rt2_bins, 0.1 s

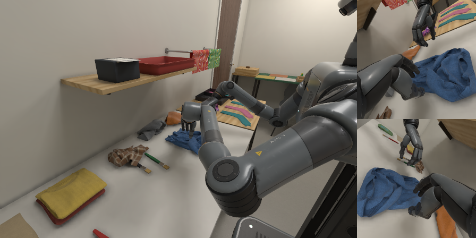R 549 -171 897, 6 14 -99, 54 83 15, 40, tips 17 18 124, 26 75 124, 6 75 125, -15 75 121. L 550 31 898, 6 -14 -99, -58 80 -15, 40, tips 17 -19 123, 26 -75 124, 6 -75 124, -15 -75 121. Base. Camera 232 672 1317, 47 -77 -43, -85 -53 2

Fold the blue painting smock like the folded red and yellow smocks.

0 115 127 126 123 130 132 148 128 128 128 128 128 128 128 128 128 128 128 128 114 128 125 133 130 127 150 128 128 128 128 128 128 128 128 128 128 128 128 128 128 128
